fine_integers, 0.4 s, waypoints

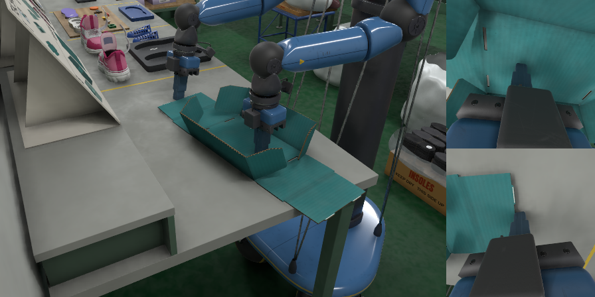R 427 -242 16, 23 6 -97, 17 -99 -2, 0. L 402 115 15, 0 1 -100, 7 -100 -1, 0. Base. Camera 930 724 558, -47 -68 -56, -83 56 0
42672,-24210,1552,-30685,-2576,-3654,0,40177,11485,1499,-31336,-1140,-36,0,0,0,0

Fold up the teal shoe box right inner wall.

42519,-23872,3332,-26649,1747,-3052,0,40075,11477,769,-31387,-1155,24,0,4,7,5
